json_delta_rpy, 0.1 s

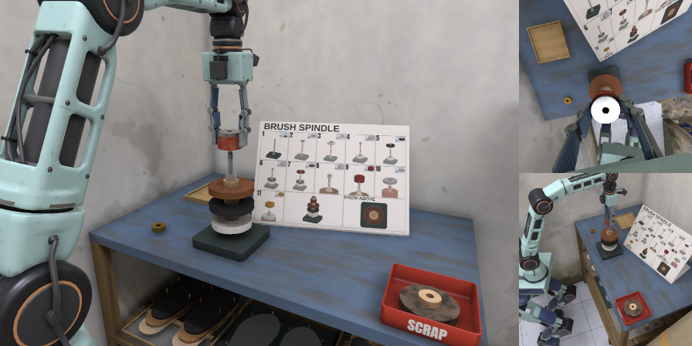R 475 218 273, 0 0 -100, 44 -90 0, 56. Base. Camera 22 -424 443, 61 72 -31, 76 -65 0

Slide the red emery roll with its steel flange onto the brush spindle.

{"arm": {"position": {"x": 0.3, "y": 0.0, "z": -0.6}, "grip": 0.38}}
